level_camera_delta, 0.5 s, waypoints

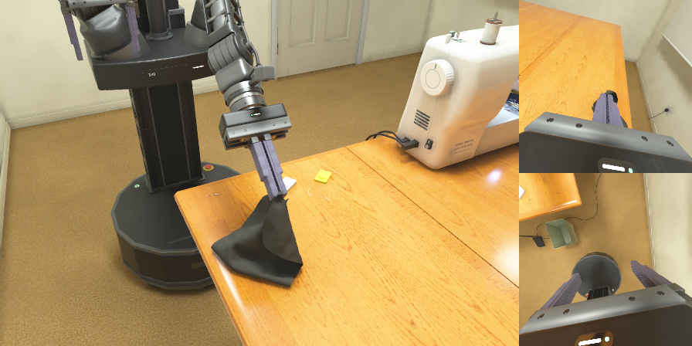R -337 289 898, 0 100 0, -91 0 -42, 110. L 24 403 527, 30 58 -76, -93 0 -37, 2. Camera 541, -1 57 82, 100 1 0

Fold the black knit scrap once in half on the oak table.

R500500500500500500500 L566558524507495503498
